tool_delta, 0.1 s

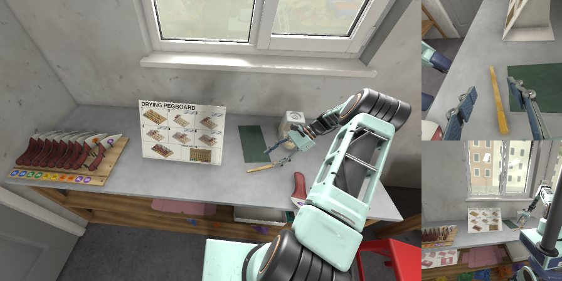R 294 674 478, -68 71 -18, -26 -1 96, 70. Base. Head 6 49. Camera 761, 0 75 66, 100 0 0

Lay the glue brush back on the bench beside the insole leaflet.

R500500500 B500500500 E499500
